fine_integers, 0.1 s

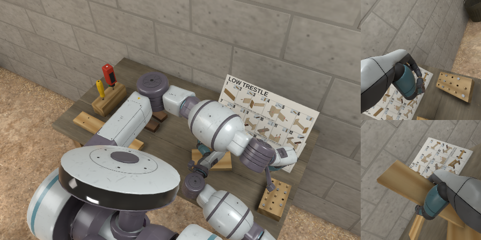R 663 55 152, 75 66 -1, 66 -75 0, 25, tips 21 28 150, 29 81 151, 5 67 151. L 598 -254 222, 23 15 -96, -79 61 -9, 0, tips 24 -45 133, 27 -70 136, 9 -54 85. Base. Camera -73 -300 1222, 53 36 -77, 51 -86 -4
66320,5504,15226,-18140,-6771,-17927,2539,2090,2848,15023,2902,8124,15087,542,6731,15094,59830,-25394,22206,-12845,25655,479,0,2427,-4549,13292,2711,-6964,13597,856,-5414,8467,0,0,0

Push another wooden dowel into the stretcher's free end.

66334,5533,15188,-18160,-6789,-17940,1002,2372,7155,13531,2937,6381,14640,617,5799,14755,60355,-21549,26064,-12741,25713,507,0,2508,-4885,13141,2816,-6607,13417,856,-5523,8208,4,-1,0
